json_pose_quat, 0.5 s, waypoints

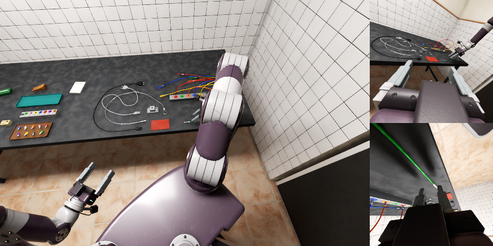R 344 -441 52, 43 34 -84, -62 79 0, 31. L 361 86 160, 43 -90 -7, -88 -44 19, 94. Camera -7 -47 810, 40 -36 -84, -66 -75 0
{"right": {"position": [0.344, -0.441, 0.052], "rotation": [0.268, -0.313, 0.906, 0.094], "gripper": 0.031}, "left": {"position": [0.361, 0.086, 0.160], "rotation": [0.417, 0.655, -0.326, 0.539], "gripper": 0.094}}

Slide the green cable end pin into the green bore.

{"right": {"position": [0.361, -0.426, 0.017], "rotation": [0.267, -0.310, 0.907, 0.094], "gripper": 0.022}, "left": {"rotation": [0.417, 0.655, -0.326, 0.540]}}
